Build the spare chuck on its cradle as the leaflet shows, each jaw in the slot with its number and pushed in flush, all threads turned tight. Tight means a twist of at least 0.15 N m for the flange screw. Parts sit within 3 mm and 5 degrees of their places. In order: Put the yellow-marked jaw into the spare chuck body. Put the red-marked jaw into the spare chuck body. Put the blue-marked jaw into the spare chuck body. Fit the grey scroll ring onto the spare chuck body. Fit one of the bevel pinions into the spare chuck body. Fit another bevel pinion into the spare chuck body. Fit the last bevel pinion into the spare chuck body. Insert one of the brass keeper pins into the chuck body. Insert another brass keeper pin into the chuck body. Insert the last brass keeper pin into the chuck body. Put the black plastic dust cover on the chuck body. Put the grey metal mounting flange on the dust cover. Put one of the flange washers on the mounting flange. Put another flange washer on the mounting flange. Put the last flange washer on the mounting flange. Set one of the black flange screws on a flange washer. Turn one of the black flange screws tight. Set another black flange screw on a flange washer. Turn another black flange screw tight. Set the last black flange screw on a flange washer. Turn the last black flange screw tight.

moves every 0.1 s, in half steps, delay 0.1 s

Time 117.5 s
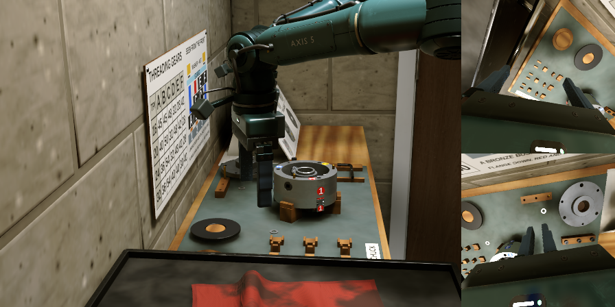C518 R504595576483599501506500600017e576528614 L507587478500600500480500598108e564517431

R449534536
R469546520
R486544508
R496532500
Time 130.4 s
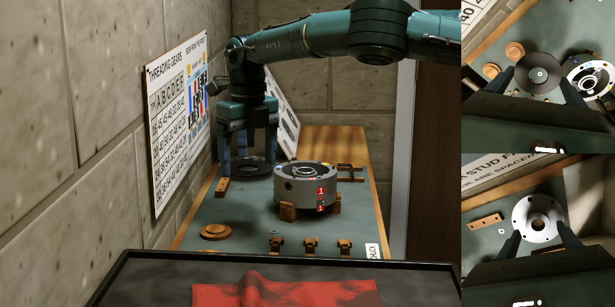C518 R508610604500600500523500597073e579537622 L514595532499600500583501555092e551523469

L598500558501506498500e505478516
L597502557501506498500e506476526
L578510545500506500500e503490524
L554518530e499504522
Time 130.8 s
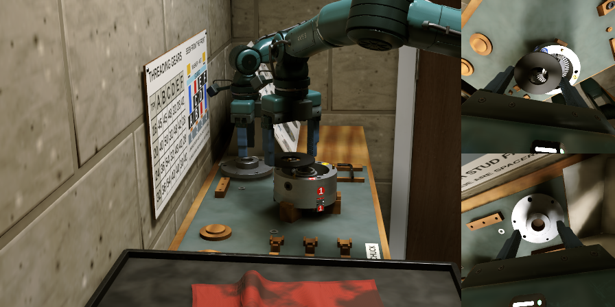C518 R508610604500600500523500597073e579537622 L531595543499600500586501552092e552519473

L528514515
L509506505
hold
hold
hold
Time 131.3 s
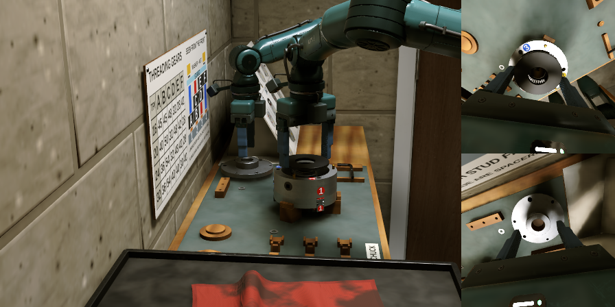C518 R508610604500600500523500597073e579537622 L535597545500600500586500551092e552520475

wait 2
L500506500
L500512500
L500516500
L500516500
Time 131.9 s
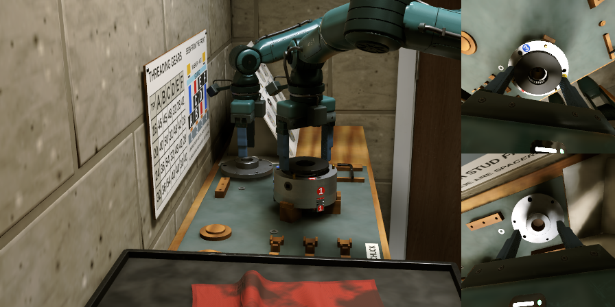C518 R508610604500600500523500597073e579537622 L535599545500600500586500551092e552521475

L500512500
L500508500
hold
hold
L500502500500500500510
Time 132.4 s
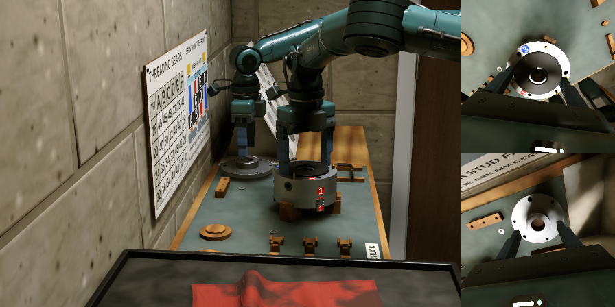C518 R508609604500600500523500597073e579537622 L535601545500600500586500551092e551522475

L500502500500500500507
hold
hold
hold
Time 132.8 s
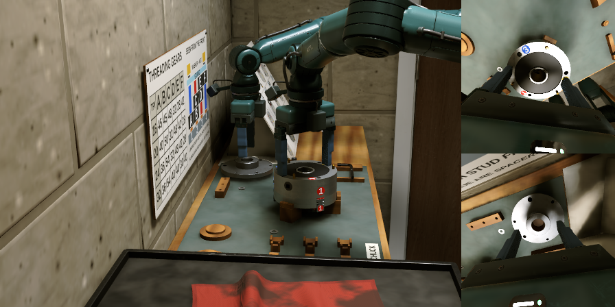C518 R508610604500600500523500597073e579537622 L535601545500600500586500551099e551522475

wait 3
R500508500500500500494 L501480498
R500518500 L498460492500496500460
R500530500 L480460457500476500460e508470461
R501534498 L464472419500456500460
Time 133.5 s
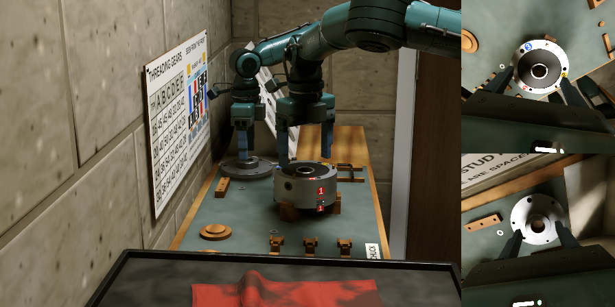C518 R508613604500600500523500597067e579539621 L533595541500600500582500558085e552519471

R500528500 L456482396500446500460
R500518500 L454486388500442500460
L453488390498442499460e519488419
R500502500500500500460 L453488390498440499468e523488428
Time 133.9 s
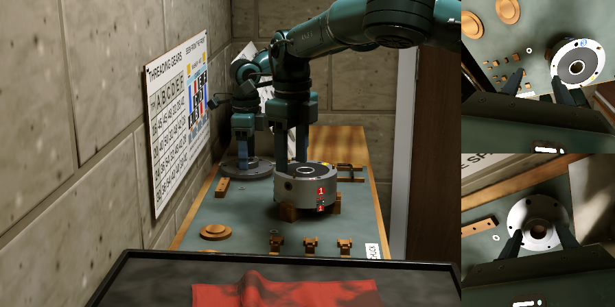C518 R508618604500600500523500597067e578541621 L523591517500600500550500586049e556516452

R500500500500500500460 L453486390500440500500e525494429
R500500500500500500460 L452488387500440500500e525500434
L451488389499442502500e524502443
L455490394498444499500e524504452
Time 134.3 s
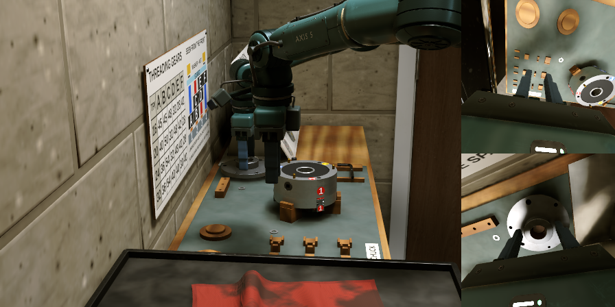C518 R508618604500600500523500597061e578541621 L513589493500600500507500600026e561515437

R500500500500500500460 L462490411498452499500e519502465
R500500500500500500490 L473492437500466500500
R500500500500500500490 L487496470499484502500
R500500500500500500490 L496500491
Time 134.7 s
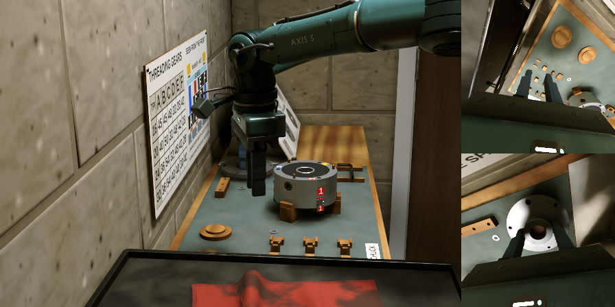C518 R508618604500600500523500597055e578541621 L507587478500600500481500598026e564516432

hold
L500500500500500500500
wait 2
R500482500
R500462500e504474505
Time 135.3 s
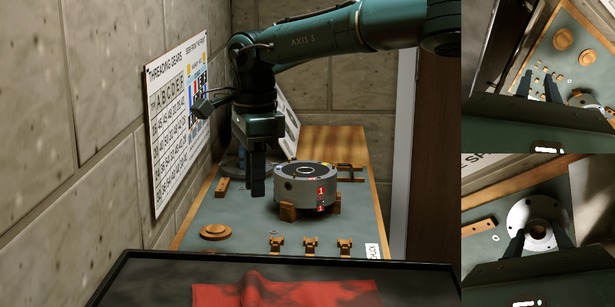C518 R508618604500600500523500597055e579541621 L507587478500600500481500598026e564516431

R498432499e506454506
R501406498
R501402494
R505414487
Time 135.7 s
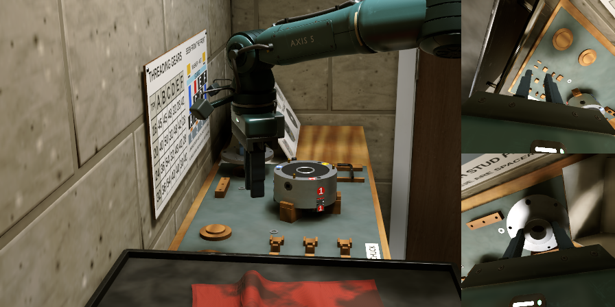C518 R508604604500600500523500597055e580532622 L507587478500600500481500598026e564517431

R513436468
R522452451
R531472430
R536484417e501474494
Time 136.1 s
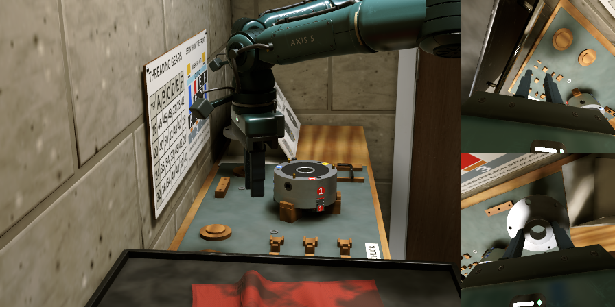C518 R512592596500600500523500597055e582526623 L507587478500600500481500598026e564516432

R541492408e496476486
R542494407e493482483
R543496405e490486476
R539494407e488486471
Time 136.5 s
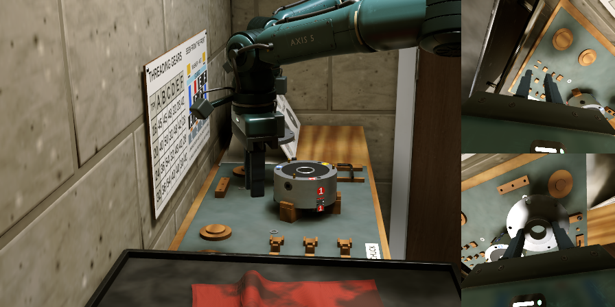C518 R521592576500600501523500597055e580522619 L507587478500600500481500598026e564516432

R539492412e488486468
R537494420e488490468
R528494440e491492475
R517494464e493496483
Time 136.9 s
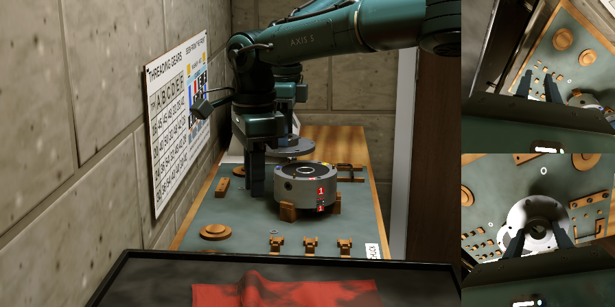C518 R529592558500600500523500597055e578520613 L507587478500600500481500598026e564516432

R507494483e498496492
R503494495e499498497
Re501494498
hold
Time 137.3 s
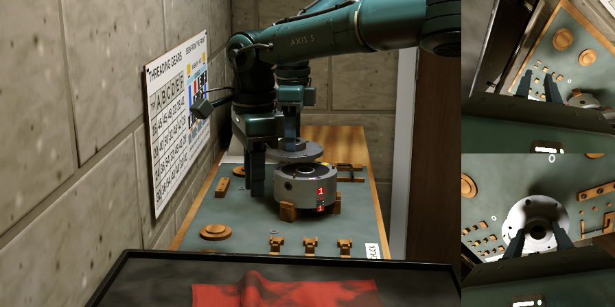C518 R531592554500600500523500597055e577519612 L507587478500600500481500598026e564516432

hold
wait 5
R502492501
hold
hold
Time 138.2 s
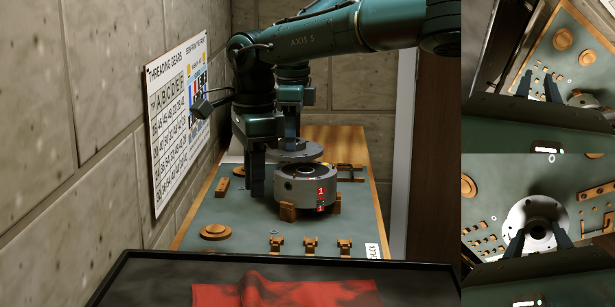C518 R531592555500600500523500597055e577519612 L507587478500600500481500598026e564516432

hold
R507494488
R512496474
R518498458
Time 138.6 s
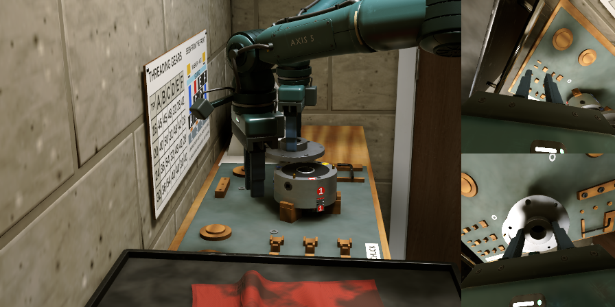C518 R532592552500600500523500597055e577519610 L507587478500600500481500598026e564516432

R521498452
R520502459
R513506473
R507510488
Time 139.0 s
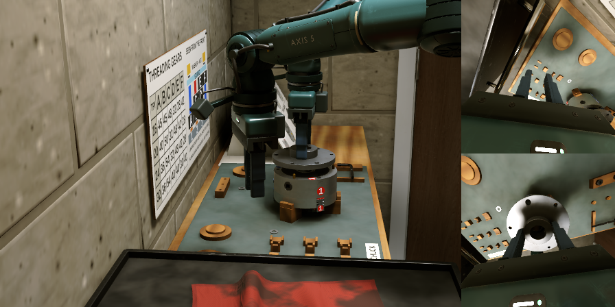C518 R536594544500600500523500597055e575520606 L507587478500600500481500598026e564516432

R502510496
R503506499
R502500501
R500496500
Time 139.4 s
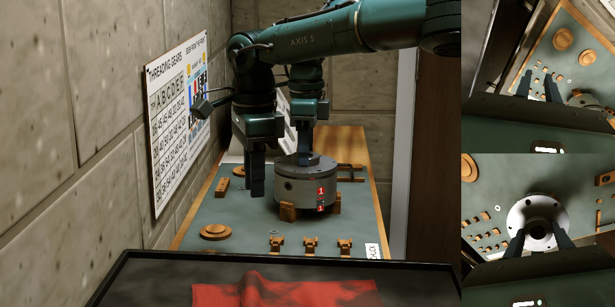C518 R536597543500600500523500597055e574521605 L507587478500600500481500598026e564516432

hold
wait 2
R502494501
R502496501e501494498
R502498501e501494498
